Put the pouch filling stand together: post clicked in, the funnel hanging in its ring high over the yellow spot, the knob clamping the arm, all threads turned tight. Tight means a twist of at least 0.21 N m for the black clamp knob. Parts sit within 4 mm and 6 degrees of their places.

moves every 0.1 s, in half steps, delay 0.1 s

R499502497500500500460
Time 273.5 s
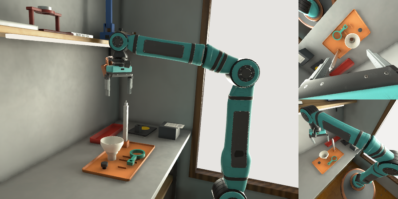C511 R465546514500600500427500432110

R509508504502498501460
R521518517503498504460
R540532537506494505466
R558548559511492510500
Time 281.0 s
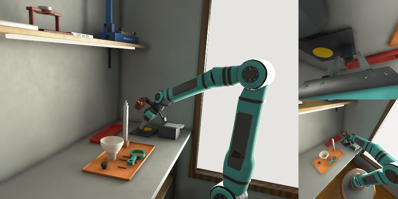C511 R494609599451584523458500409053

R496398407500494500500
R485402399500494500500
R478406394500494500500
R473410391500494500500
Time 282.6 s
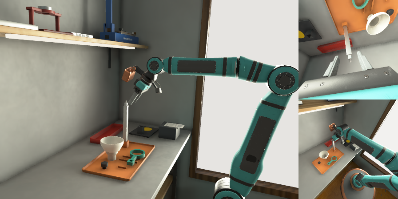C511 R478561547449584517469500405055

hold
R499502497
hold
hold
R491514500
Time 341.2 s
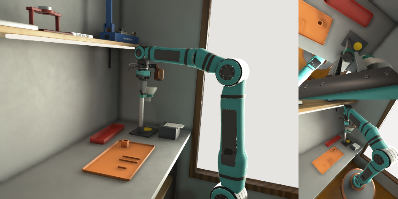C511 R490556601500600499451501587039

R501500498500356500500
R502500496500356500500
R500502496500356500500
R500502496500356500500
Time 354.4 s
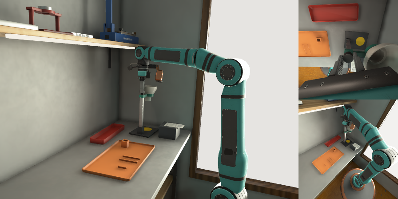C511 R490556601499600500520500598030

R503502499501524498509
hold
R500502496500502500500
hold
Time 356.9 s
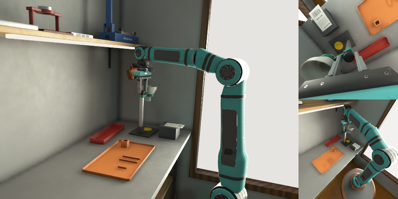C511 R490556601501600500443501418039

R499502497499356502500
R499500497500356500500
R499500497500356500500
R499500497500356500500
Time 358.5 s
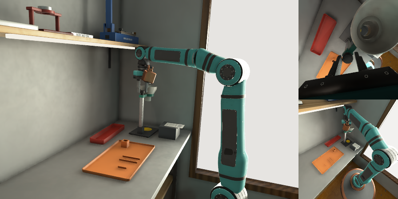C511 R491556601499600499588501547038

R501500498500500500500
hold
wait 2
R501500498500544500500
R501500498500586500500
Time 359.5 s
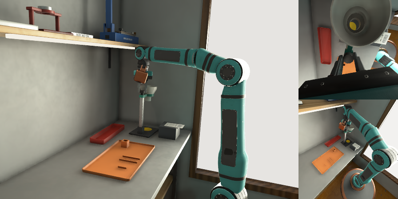C511 R490556601500600500600500495030

R500502500502640501500
R498502499503640499500
R498502499501642498500
R498502499503642499500
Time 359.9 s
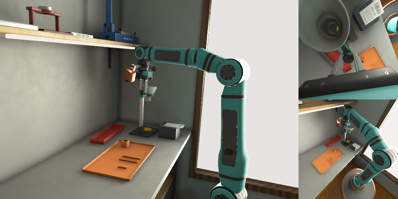C511 R491556601500600500568500427030

R500502500502640501500
R500502500502640501500
R500502500502640501500
R500502500503642499500
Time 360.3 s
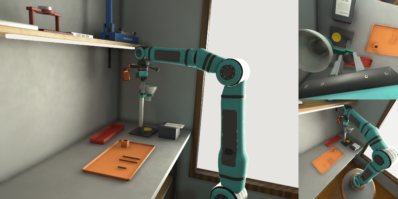C511 R491556601500600500497500400030

R500502500503642499500
R499502502503640499500
R499502502503640499500
R501502503503640499500
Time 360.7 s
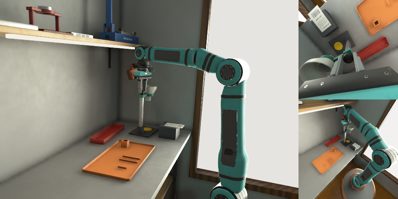C511 R490556601500600499428500431030

R501504503503642499500
R501504503504642497500
R502504501504642497500
R502504501502636496500
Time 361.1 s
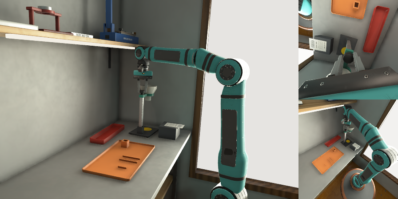C511 R490556601500600499400500501030

R502504501502618496500
R504504502502598496500
R504504502502582496500
R504504502501574498500
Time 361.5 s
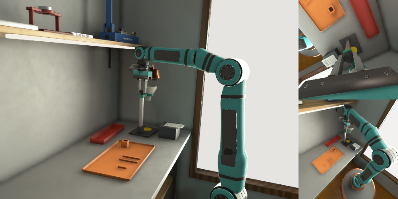C511 R490556601499600499423500564030

R504504500501572498500
R504504500501566498500
R504504500501550498500
hold
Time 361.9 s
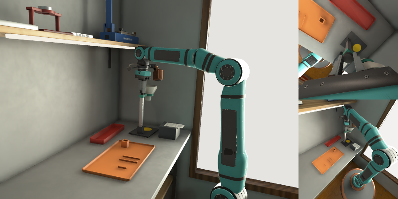C511 R490556601499600499454500589030

hold
hold
hold
R499502497500500500500
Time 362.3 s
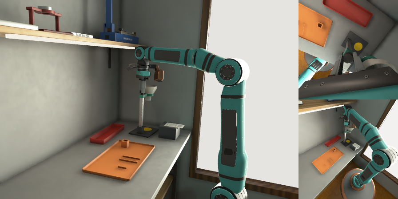C511 R490556601499600499464501593030

hold
hold
R501500498
R503500499
R499502497
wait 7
R499502497500500500510
hold
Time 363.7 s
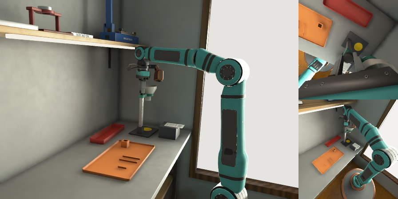C511 R490557601499600499464501593030

hold
R500500496
hold
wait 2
R504480500502502496500
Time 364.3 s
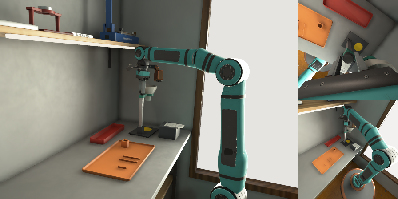C511 R490557600499600499464501593040

R509458500504504497500
R520432492505502503500
R533420474509500509520
R556424449518500518500
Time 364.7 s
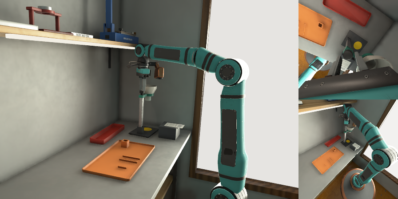C511 R491551601500600500465500594040

R578440427524500525500
R590456415527500531500
R593464414527500531500
R577474428523500527500
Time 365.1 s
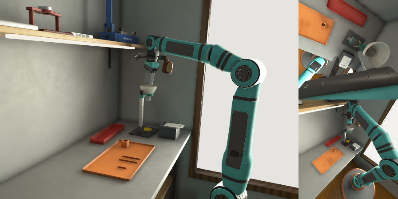C511 R501540592488599511466486593060

R558480446517500519500
R534490467510500512500
hold
hold
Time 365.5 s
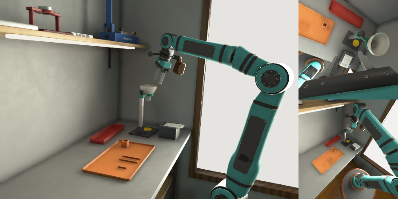C511 R512536582475595521469472591060

hold
hold
hold
hold
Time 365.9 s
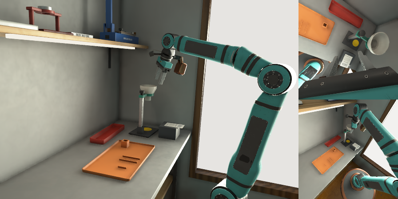C511 R513536582475594522469471590060

R500502496
hold
hold
hold
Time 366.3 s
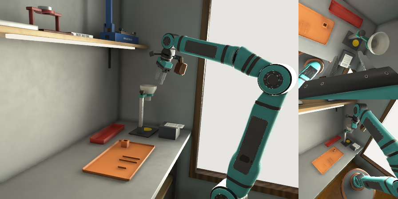C511 R513536581475594522469471590060

done
